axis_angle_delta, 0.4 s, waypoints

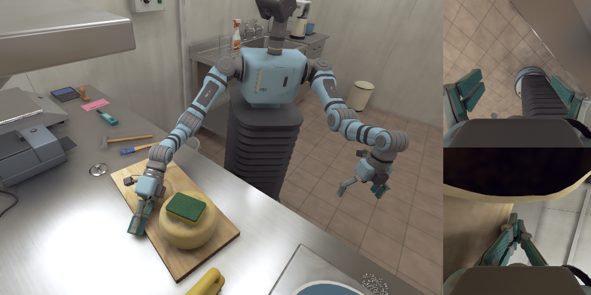R 639 -511 31, 82 -26 -51, 49 -15 86, 0. L 551 212 45, 0 0 -100, 0 -100 0, 120. Camera 1026 -328 639, -78 10 -62, 8 100 5

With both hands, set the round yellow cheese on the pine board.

right position: -2.3 3.7 -0.5; rotation: 0.06 0.50 0.86 0.7
left position: 0.1 0.0 0.0
